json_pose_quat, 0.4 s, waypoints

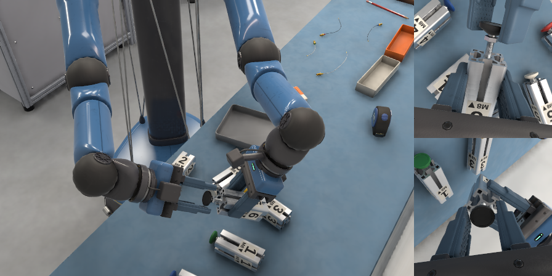R 744 33 161, -1 86 -51, -69 37 63, 35. L 745 92 134, 0 -50 -87, -100 0 0, 40. Camera 1245 -43 870, -68 11 -73, 16 99 0
{"right": {"position": [0.744, 0.033, 0.161], "rotation": [0.176, -0.324, 0.807, 0.461], "gripper": 0.035}, "left": {"position": [0.745, 0.092, 0.134], "rotation": [0.185, 0.684, -0.682, 0.182], "gripper": 0.040}}

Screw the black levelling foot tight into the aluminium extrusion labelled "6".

{"right": {"rotation": [0.374, -0.656, 0.572, 0.321]}, "left": {"position": [0.744, 0.092, 0.135], "gripper": 0.030}}
